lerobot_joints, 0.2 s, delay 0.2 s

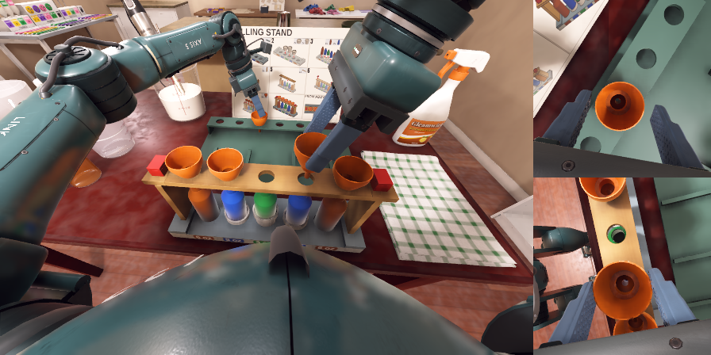R joints 125 39 -87 122 -53 76 -5, 300 -42 239, 1 35 -94, 100 0 1, 55. L joints 97 14 -93 45 -71 78 -40, 645 79 105, 12 -33 -94, -94 -34 1, 63. Torso joints 371. Base. Head 5 50. Camera 106 7 395, 64 6 -76, 9 -100 0
{"right_j1.pos": 125.0, "right_j2.pos": 39.1, "right_j3.pos": -87.5, "right_j4.pos": 121.7, "right_j5.pos": -52.6, "right_j6.pos": 75.7, "right_j7.pos": -4.9, "right_grip.pos": 50, "left_j1.pos": 96.6, "left_j2.pos": 14.0, "left_j3.pos": -93.1, "left_j4.pos": 45.0, "left_j5.pos": -71.2, "left_j6.pos": 77.8, "left_j7.pos": -39.9, "left_grip.pos": 57, "t1.pos": 370.9, "forward.pos": 0.0, "left.pos": 0.0, "turn_left.pos": 0.0, "pan.pos": 5.0, "tilt.pos": 49.7}

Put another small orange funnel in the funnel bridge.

{"right_j1.pos": 123.2, "right_j2.pos": 39.4, "right_j3.pos": -90.4, "right_j4.pos": 125.1, "right_j5.pos": -56.2, "right_j6.pos": 71.9, "right_j7.pos": -3.9, "right_grip.pos": 47, "left_j1.pos": 96.7, "left_j2.pos": 14.1, "left_j3.pos": -93.1, "left_j4.pos": 45.1, "left_j5.pos": -71.2, "left_j6.pos": 77.8, "left_j7.pos": -39.8, "left_grip.pos": 57, "t1.pos": 370.8, "forward.pos": 0.0, "left.pos": 0.1, "turn_left.pos": 0.0, "pan.pos": 5.0, "tilt.pos": 49.7}
